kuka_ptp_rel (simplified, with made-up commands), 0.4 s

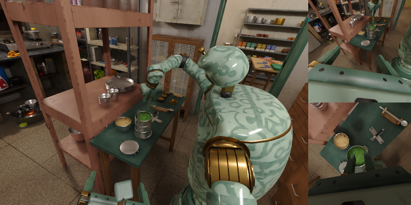R joints 125 44 -102 122 -131 119 79, 466 -218 254, 27 -25 -93, -69 -72 0, 25. L joints -7 54 62 126 -87 106 -90, 337 353 339, 45 -80 -39, -87 -31 -38, 110. Torso joints 266. Base. Camera 212 531 689, 23 -83 -50, -95 -30 6

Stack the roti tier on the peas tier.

R: PTP_REL {A1 -2.46, A2 0.74, A3 -0.65, A4 -11.66, A5 1.68, A6 -11.16, A7 -21.30}
L: PTP_REL {A1 -0.01, A2 -0.02, A3 0.05, A4 0.02, A5 0.00, A6 0.03, A7 0.00}
